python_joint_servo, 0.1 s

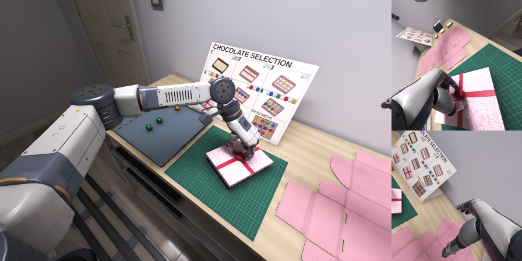R joints 112 72 -77 117 -95 91 -136, 476 -319 272, 0 0 -100, 100 0 0, 96, tips 15 -12 123, 21 106 124, 4 106 125, -13 107 122, -28 104 102. L joints 84 24 -86 90 113 -66 -52, 484 -31 51, 0 -1 -100, 37 93 -1, 16, tips 15 -26 124, 15 -69 125, 6 -45 62, -10 -42 56, -22 -42 51. Torso joints 570. Base. Head 15 44. Camera 128 22 483, 69 19 -70, 26 -96 0
right.servo_j([1.951, 1.265, -1.338, 2.049, -1.651, 1.588, -2.367])
right.gripper.move(0.096)
right.move_thumb(0.015, -0.012, 0.123)
right.move_index(0.021, 0.106, 0.124)
right.move_middle(0.004, 0.106, 0.125)
right.move_ring(-0.013, 0.107, 0.122)
right.move_little(-0.028, 0.104, 0.102)
left.servo_j([1.466, 0.422, -1.497, 1.571, 1.976, -1.156, -0.905])
left.gripper.move(0.016)
left.move_thumb(0.015, -0.026, 0.124)
left.move_index(0.015, -0.069, 0.125)
left.move_middle(0.006, -0.045, 0.062)
left.move_ring(-0.010, -0.042, 0.056)
left.move_little(-0.022, -0.042, 0.051)
torso.move(0.570)
base.move(0.000, 0.000, 0.000)
head.move(0.268, 0.773)

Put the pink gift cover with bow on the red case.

left.servo_j([1.466, 0.422, -1.496, 1.572, 1.976, -1.156, -0.904])
left.gripper.move(0.003)
left.move_index(0.015, -0.068, 0.125)
left.move_middle(0.006, -0.044, 0.063)
left.move_ring(-0.010, -0.043, 0.055)
left.move_little(-0.021, -0.042, 0.051)
